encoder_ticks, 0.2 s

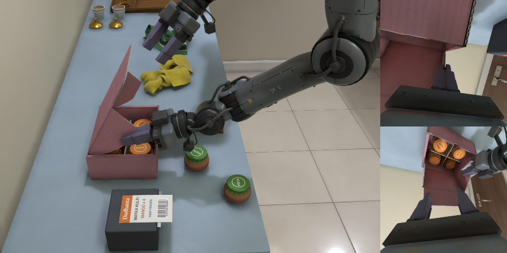R joints 46 30 -107 113 13 -59 55, 365 39 291, 57 40 -72, -66 74 -12, 60. L joints -16 2 -26 67 39 17 20, 404 203 136, 94 19 -29, -20 98 0, 5. Torso joints 748. Base. Camera 147 880 754, 12 -77 -63, -99 -16 1
2571,2386,829,3333,2200,1378,2679,60,1860,2075,1753,2816,2489,2239,2270,5,748,0,0,2048

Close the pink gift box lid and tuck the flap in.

2577,2404,960,3361,1884,1432,2766,60,1860,2075,1753,2818,2490,2238,2269,0,748,0,0,2048
